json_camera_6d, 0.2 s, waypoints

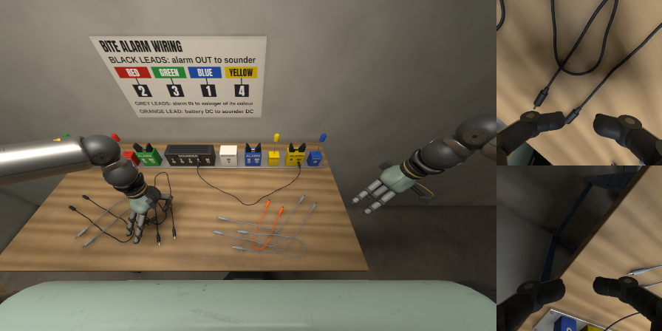R 447 95 603, -15 54 83, -77 47 -44, 25, tips 0 -22 129, 23 102 129, 0 20 131, -23 103 129. L -323 184 611, 9 71 70, 59 -60 54, 25, tips 0 22 128, 23 -102 129, 0 -20 131, -23 -101 131. Base. Head 0 52. Camera 661, 0 -62 -79
{"right": {"position": [0.447, 0.095, 0.603], "rotation": [0.624, 0.702, -0.344, -0.767, 0.467, -0.439], "gripper": 0.025, "thumb": [0.000, -0.022, 0.129], "index": [0.023, 0.102, 0.129], "middle": [0.000, 0.020, 0.131], "ring": [-0.023, 0.103, 0.129]}, "left": {"position": [-0.323, 0.184, 0.611], "rotation": [-0.803, -0.364, 0.472, 0.589, -0.603, 0.538], "gripper": 0.025, "thumb": [0.000, 0.022, 0.128], "index": [0.023, -0.102, 0.129], "middle": [0.000, -0.020, 0.131], "ring": [-0.023, -0.101, 0.131]}, "base": [0.000, 0.000, 0.000], "head": [-0.002, 0.903]}

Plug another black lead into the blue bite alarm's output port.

{"right": {"position": [0.448, 0.095, 0.603], "rotation": [0.624, 0.702, -0.344, -0.767, 0.467, -0.439], "gripper": 0.025, "thumb": [0.000, -0.022, 0.129], "index": [0.023, 0.102, 0.129], "middle": [0.000, 0.020, 0.131], "ring": [-0.023, 0.103, 0.129]}, "left": {"position": [-0.339, 0.224, 0.594], "rotation": [-0.499, -0.568, 0.654, 0.866, -0.358, 0.350], "gripper": 0.024, "thumb": [0.000, 0.022, 0.128], "index": [0.023, -0.102, 0.129], "middle": [0.000, -0.020, 0.131], "ring": [-0.023, -0.103, 0.129]}, "base": [0.000, 0.000, 0.000], "head": [-0.004, 0.904]}
